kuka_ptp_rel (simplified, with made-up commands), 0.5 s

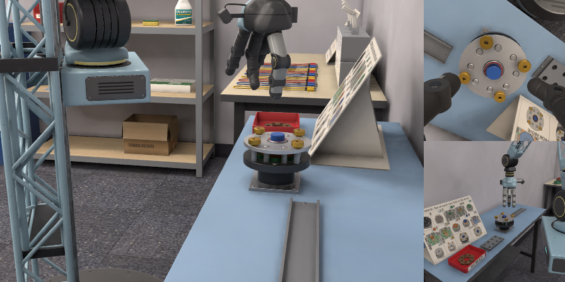R joints 70 11 24 127 -7 43 -137, 380 -354 221, 0 0 -100, -10 100 0, 79, tips 0 -52 176, 30 122 159, 0 50 178, -30 125 157. Torso joints 484. Camera 20 -1410 426, 22 93 -28, 97 -23 0

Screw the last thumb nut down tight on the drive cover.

END
